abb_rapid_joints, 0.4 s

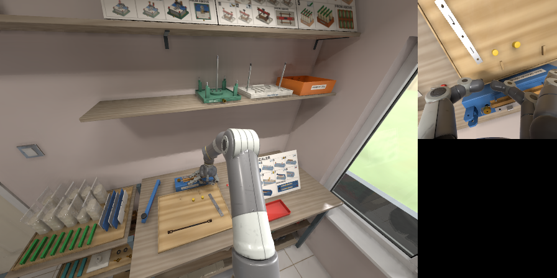R joints 15 44 12 93 -20 51 -82, 660 -48 108, 3 6 -100, 38 92 7, 11, tips 0 -18 157, 30 123 158, 0 16 160, -30 125 157. Torso joints 795. Base. Camera 26 131 886, 81 -25 -53, -29 -96 0
MoveAbsJ [15.0,43.5,12.1,92.7,-20.1,50.6,-82.0], vmax, fine, tool0;
g_MoveTo 10.6;
Set_thumb [0.0,-18.1,157.2];
Set_index [30.3,123.4,158.2];
Set_middle [0.0,15.8,159.8];
Set_ring [-30.3,124.8,156.9];
Set_torso [794.8];
Set_base [0.0,0.0,0.0];

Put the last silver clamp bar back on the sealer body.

MoveAbsJ [22.4,41.1,17.7,101.8,-23.3,46.4,-105.2], vmax, fine, tool0;
g_MoveTo 10.0;
Set_thumb [0.0,-18.6,157.5];
Set_index [30.3,125.2,156.4];
Set_middle [0.0,15.4,159.7];
Set_ring [-30.3,124.8,157.3];
